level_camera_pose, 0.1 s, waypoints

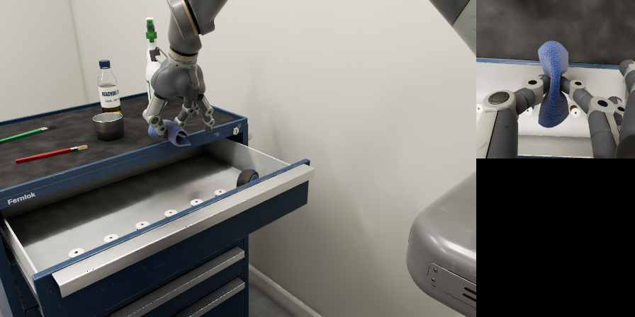R -164 314 875, -27 91 30, 75 0 66, 3, tips 0 -17 177, 30 95 176, 0 9 179, -30 95 176. Camera 515, -1 41 91, 100 1 0
R459579469473591530575500566003t500500500i500500500m500500500r500500500

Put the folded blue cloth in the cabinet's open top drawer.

R460580455476593528575500566000t500513495m500481491r500499501
